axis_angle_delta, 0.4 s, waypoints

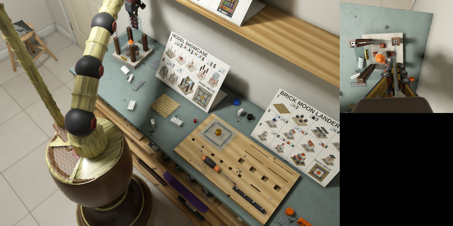R 656 542 208, 0 0 -100, 96 29 0, 2. Base. Camera -65 -753 1298, 35 47 -81, 79 -61 -1

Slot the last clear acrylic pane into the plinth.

position: 0.0 0.0 -7.5; gripper: 0.0
base: 0.0 0.0 0.0
